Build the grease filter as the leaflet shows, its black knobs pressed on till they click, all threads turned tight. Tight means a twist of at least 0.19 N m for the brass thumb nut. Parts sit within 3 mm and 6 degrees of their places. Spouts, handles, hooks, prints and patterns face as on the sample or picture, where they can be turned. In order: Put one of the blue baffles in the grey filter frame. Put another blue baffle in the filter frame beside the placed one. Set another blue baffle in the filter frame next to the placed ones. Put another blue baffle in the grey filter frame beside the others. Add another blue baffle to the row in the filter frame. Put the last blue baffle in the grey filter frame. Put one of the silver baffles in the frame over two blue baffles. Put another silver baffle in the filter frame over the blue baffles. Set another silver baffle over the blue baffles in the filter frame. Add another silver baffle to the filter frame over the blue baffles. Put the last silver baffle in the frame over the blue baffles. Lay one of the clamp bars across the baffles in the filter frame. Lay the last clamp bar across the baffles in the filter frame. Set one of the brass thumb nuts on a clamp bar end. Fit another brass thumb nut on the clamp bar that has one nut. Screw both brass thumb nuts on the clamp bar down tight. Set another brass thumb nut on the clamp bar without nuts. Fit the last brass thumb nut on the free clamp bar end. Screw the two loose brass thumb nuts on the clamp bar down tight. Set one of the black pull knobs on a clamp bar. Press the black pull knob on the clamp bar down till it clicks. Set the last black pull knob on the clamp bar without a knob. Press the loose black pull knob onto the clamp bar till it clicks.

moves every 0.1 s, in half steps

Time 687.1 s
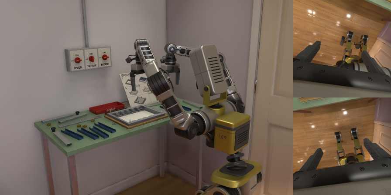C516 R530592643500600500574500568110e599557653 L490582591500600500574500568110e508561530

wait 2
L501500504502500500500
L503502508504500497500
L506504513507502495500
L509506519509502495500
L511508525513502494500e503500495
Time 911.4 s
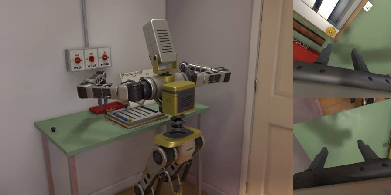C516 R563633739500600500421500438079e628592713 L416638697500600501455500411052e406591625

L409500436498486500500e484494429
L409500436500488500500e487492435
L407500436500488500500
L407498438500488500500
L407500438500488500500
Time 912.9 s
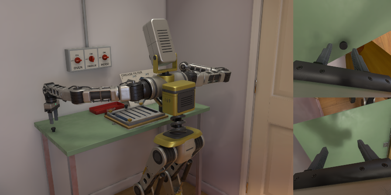C516 R562633739500600500421500438079e628591713 L349646649501600500486500401052e404592603

L491510495500498502500
hold
L500500502
L500502500
L500514500
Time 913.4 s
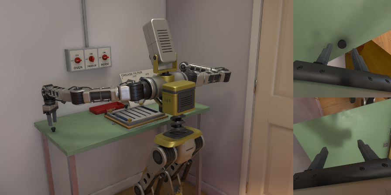C516 R563633739500600500421500438079e628591713 L347648648500600500487500401052e404593603

L500528502
L500536502
L500538500
L500530500
L500520500
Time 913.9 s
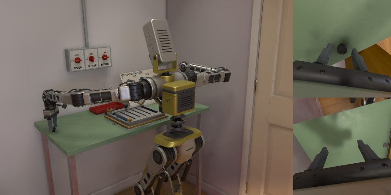C516 R562633739500600500421500438079e628591713 L347657648500600500487500401052e404596604

hold
L500502500
L500500500500500500460
L500500500500500500460
L500500500500500500463
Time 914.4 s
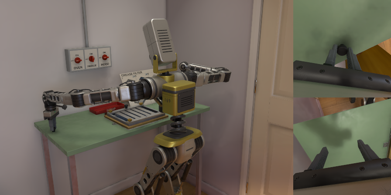C516 R563633739500600500421500438079e628591713 L347658648500600500487500401026e404597604

hold
L500496500
L500472500
L502442502
L512418502
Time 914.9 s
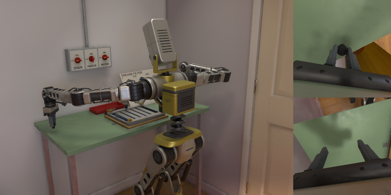C516 R563633739500600500421500438079e628591713 L347650648500600500487500401024e404595604

L531414506e500466470
L562434512e502472453
L589464516
L603486518
L608496520
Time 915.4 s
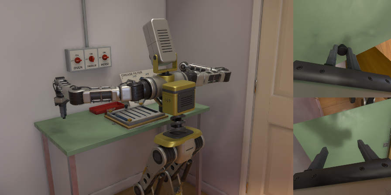C516 R562633739500600500421500438079e628591713 L367638652499600500487500401024e405590592

L608498522
L608498522
L608498522
L608498522
L608498522e498496502
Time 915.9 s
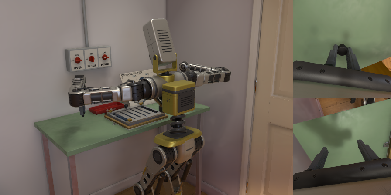C516 R563633739500600500421500438079e628591713 L393637657499600500487500401024e406590587

L608500522e496494515
L608498524e495496523
L608498522
L608496522
L608498522
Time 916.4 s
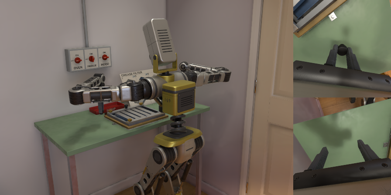C516 R563632739500600500421500438079e628591713 L421636663499600500487500401024e404590593

L606498522
L606498522
L606498520e499492581
L608496522e506490588
L608496522e513492599
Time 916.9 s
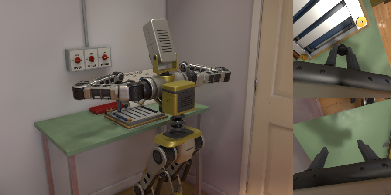C516 R563633739500600500421500438079e628591713 L452635669500600500487500401024e404589614

L606498520e522496604
L606498520e530492605
L606498520
L606496522
L604496520
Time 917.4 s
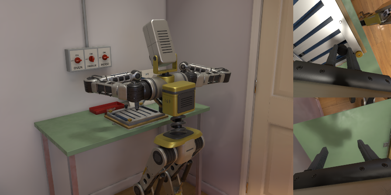C516 R563632739500600500421500438079e628592713 L478635674499600500487500401024e414586642

L589500518
L571500515
L542500509
hold
hold
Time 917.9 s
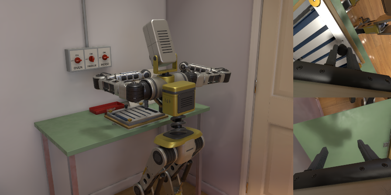C516 R563633739500600500421500438079e628592713 L493635677500600500487500401024e424585657

hold
hold
hold
L500522500
L500544498
L500546498
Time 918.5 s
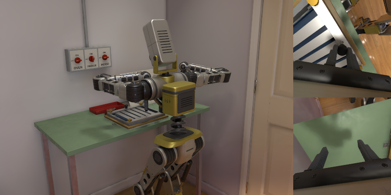C516 R563633739500600500421500438079e628592713 L493638677500600500487500401024e424588656

L500534500
L500522500
L500516500
L500516500
L500518500
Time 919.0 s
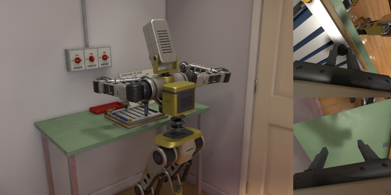C516 R562633739500600500421500438079e628592713 L493646677500600500487500401024e424591656

hold
L500504500
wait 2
L500510500
L500516500
L500524500500494500500
L500530500500488500500
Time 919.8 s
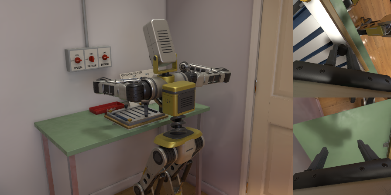C516 R563632739500600500421500438079e628592713 L493647677500600501489501401024e424592656

L500534500500484500500
L500536500498482498500
L500538502498480498500
L500538502498482500500
L500538502500488500500
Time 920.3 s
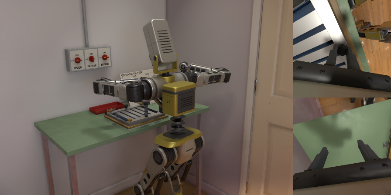C516 R563633738500600500421500438079e628592713 L493647677500600500502500400024e424593656

hold
hold
L502522502
L502506502
L502500502
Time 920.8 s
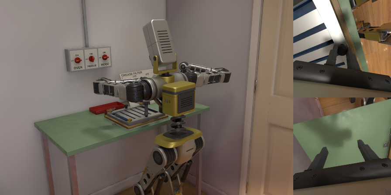C516 R563633739500600500421500438079e628593713 L493647677500600500504500400024e424593656

L500496502
L500494502
hold
hold
L500496500
L500498500500500500514
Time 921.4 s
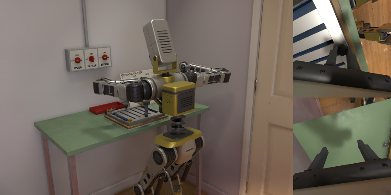C516 R562632739500600500421500438079e628592713 L493647677500600500504500400024e424593656

hold
L500500500
hold
L500498500
L500480498
L495460497
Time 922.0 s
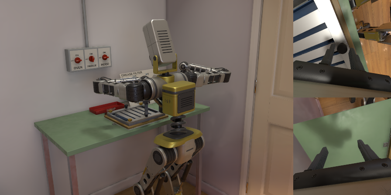C516 R562632739500600500421500438079e628592713 L493645677500600500504500400038e424592656

L470454486
L440456472500500500540
L416466461500500500540
L407476456500500500536e437486395
L403480455
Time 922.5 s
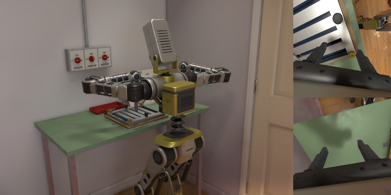C516 R562632739500600500421500438079e628592713 L474634668500600501504501400079e412587639

L403480453
L403482453
L403482455
L403484455
L407486456
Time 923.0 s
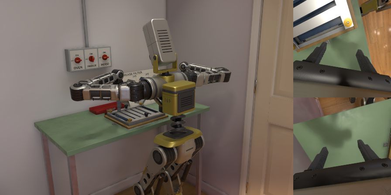C516 R563633739500600500421500438079e628592713 L449629656500600500504500400079e403587604

L418490461
L433494469
L461498483
L485500494
hold
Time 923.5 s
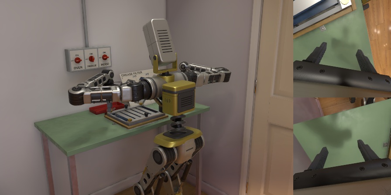C516 R563632739500600500421500438079e628592713 L437628650500600500504500400079e406588587

hold
hold
hold
hold
hold
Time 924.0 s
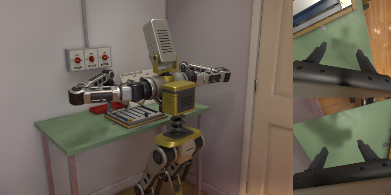C516 R563633739500600500421500438079e628592713 L437628650500600500504500400079e406588587

hold
hold
hold
hold
hold
